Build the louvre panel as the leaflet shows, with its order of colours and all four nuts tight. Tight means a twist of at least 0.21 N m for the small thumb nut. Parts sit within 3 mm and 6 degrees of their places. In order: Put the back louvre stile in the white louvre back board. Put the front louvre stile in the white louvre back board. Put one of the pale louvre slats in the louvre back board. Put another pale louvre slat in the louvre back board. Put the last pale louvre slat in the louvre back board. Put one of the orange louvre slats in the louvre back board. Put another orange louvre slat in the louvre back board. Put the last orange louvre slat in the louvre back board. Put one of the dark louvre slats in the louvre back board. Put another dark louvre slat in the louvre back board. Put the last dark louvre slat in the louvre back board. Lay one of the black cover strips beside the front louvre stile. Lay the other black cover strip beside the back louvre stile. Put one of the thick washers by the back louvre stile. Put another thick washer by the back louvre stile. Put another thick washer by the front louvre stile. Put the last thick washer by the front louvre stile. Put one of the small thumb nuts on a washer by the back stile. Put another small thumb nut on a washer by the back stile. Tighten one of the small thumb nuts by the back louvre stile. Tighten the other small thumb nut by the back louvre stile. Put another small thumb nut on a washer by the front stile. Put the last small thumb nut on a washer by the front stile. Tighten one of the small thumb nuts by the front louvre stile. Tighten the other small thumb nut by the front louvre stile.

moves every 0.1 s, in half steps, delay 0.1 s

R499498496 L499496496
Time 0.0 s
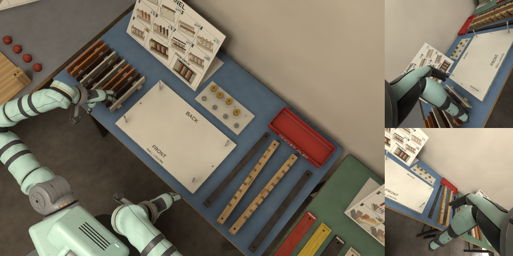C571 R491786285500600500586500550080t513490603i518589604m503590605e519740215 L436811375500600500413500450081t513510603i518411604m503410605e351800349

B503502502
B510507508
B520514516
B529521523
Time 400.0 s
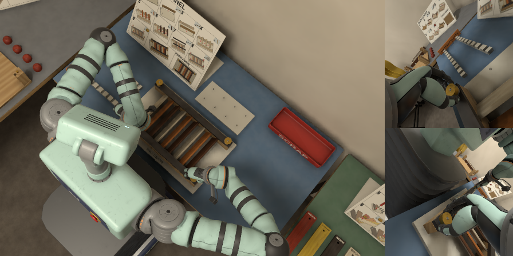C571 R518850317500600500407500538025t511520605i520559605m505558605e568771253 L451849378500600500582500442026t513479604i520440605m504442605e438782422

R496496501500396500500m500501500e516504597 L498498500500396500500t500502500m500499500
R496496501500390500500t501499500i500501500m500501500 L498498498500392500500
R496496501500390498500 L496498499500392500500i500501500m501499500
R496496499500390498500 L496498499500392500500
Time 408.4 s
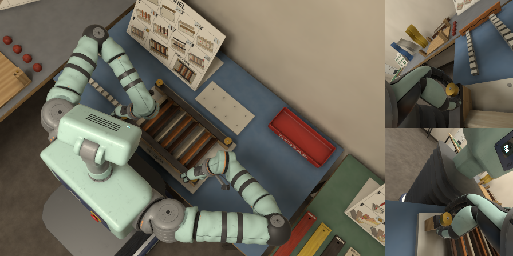C571 R518850317500600501402500480038t513514604i520564605m505564604e571772266 L451850378500600500600500497038t513485604i519435605m505435605e431782424

R496496499500390498500 L496498499500392498500
R498496498498390498500 L496498499500392498500
R498496498499392496500 L498498498500394500500
R498496498500390498500e464466605 L498498498500392500500
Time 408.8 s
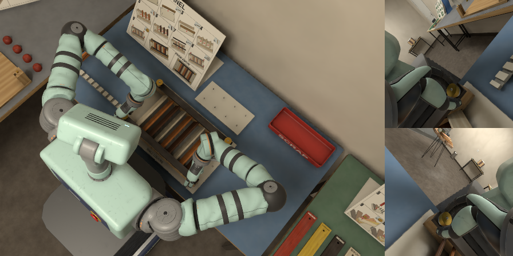C571 R518850318499600501449500414038t513514604i520564605m505564605e569771289 L451850378500600500569500572038t513485604i519435605m505435605e414783427

R500498498500390498500 L498498498500392498500
R500498498500390498500 L498498498500392498500
R500496498500390498500 L498496498500392498500
R502496498502394498500t500502500i500498500m500497500 L498496498500394498500t500498501i500503500m500503500
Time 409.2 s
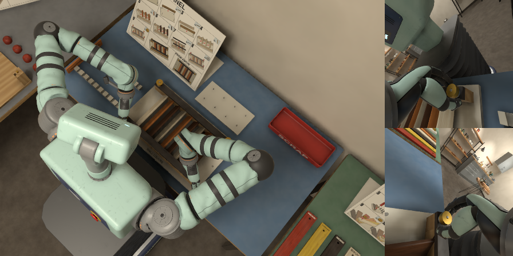C571 R518850318499600500530500405038t513514604i520564605m505564605e560763310 L451850379499600500492499600038t513485604i519435605m505435605e392781426

R502496498502404498500t500508500i500492500m500495500 L500498498500404498500t500492501i500508500m500505500
R502496498500420498500t500510500i500490500m500495500 L501498496500420498500t500496500i500510500m500505500
R502498498500454500500t500504500i500496500m500495500 L501496494500454498500t500495500i500505500m500505500
R502498498500486500500t500503500i500501500m500495500 Lt500495500i500504500m500505500
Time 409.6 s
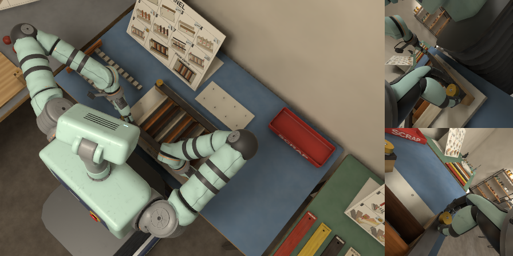C571 R518850317500600500583500444025t513521604i520558605m505560605e548755323 L451850379500600500433500574027t513481605i520443605m505440605e376777420

Rt501500500i500498500m500499500 L501498496500498500500t500499500i500501500m500501500
Rt501505499i500495499m500498499 Lt500493498i500504499m500502499
R498498498502500500500 Lt501487496i500506498m500504498
Rt500506499i500495499m500496499 Lt501483495i499507497m500506497
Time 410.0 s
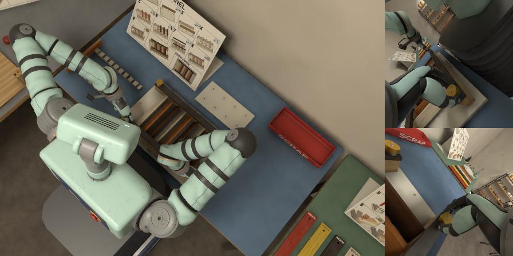C571 R518850318500600500584500446023t513522604i520557605m505558605e547755324 L451850379500600500430500572023t513480605i520445605m505443605e375776419

Rt500507498i499495499m500495498 L499496496i499507498
Rt500509498i499493499m500493498 Lt502481494i499510497m500505498
Rt501516495i498490497m500490496 Lt503475491i499513496m500508497
R500498498500504500500t502520493i498487496m500488495 L499496496500504500500t503474491i498514496
R499498496500526500500t502523492i498486496m499487495 L499496496500518500500
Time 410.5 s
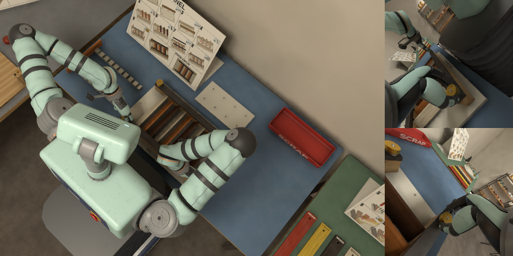C571 R518850318500600500584500446021t513524604i520557605m505558605e547755324 L451850379500600500430500572020t513478604i520445605m505446603e374776419

R499498496500552500500t503522491i498487496 L499496494500538500500m499508497e527500513
R499498496500570500500 L501498494500558500500t502478492i498513496m499507498
R499498496500582500500t503522491 L501498496500570500500t502481494i499512497m500505499
R499498496500584502500t502515495i498491497m501491497 L499496496500576500500t501478492i499513495m500506498
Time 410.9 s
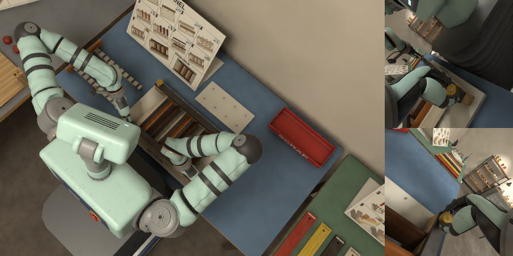C571 R518850318500600500561500421019t512525604i521556605m504557605e552758319 L451850379500600500452500588019t514478604i519445605m505447603e380777422

R497498496502584502500m501492497 L499498494502578500500t501476491i499515495m500507497
R497498496502586500500t503517494i498489497m501491497 L499498494502580500500t500475490i498516494
R497498496500586500500t504520493i497488496m500490496 L497496496500578500500
R497498496500586500500t505518494m500491497 L497496496500578500500t497475490i497515495
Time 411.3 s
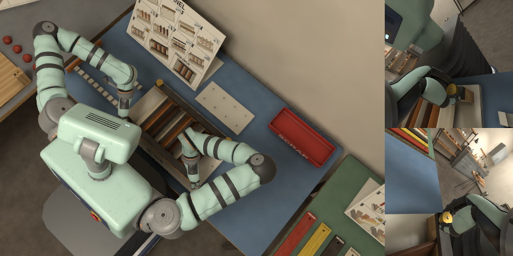C571 R518850318500600500499500400019t511525604i521556605m505556605e563766305 L451850379500600500509500600018t517477604i521445605m504448604e393781426

R499498496500582500500t507520492m499491496e526518429 L497498496502576502500
R500498498500574500500t508523491i497487496m499490496 L499496496502564502500
R498498498502562502500 L499496496500548500500t494476491m500508497
R497496496502536502500t510523491 L499496496500526500500
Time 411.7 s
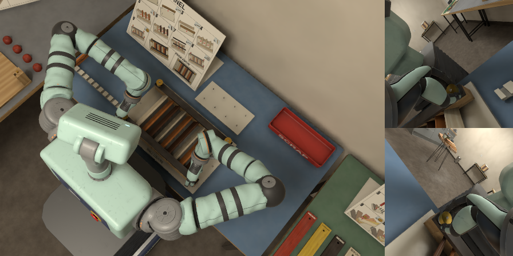C571 R518850318500600499441500419018t509525603i520555605m505555604e569770290 L451850379500600500560500580017t520476604i520446605m504447604e407783427

R497496496500512500500 Lt491477491
R498498498 L500496498502502500500
Rt512524491 Lt489477491m501507497
L501496496502502500500
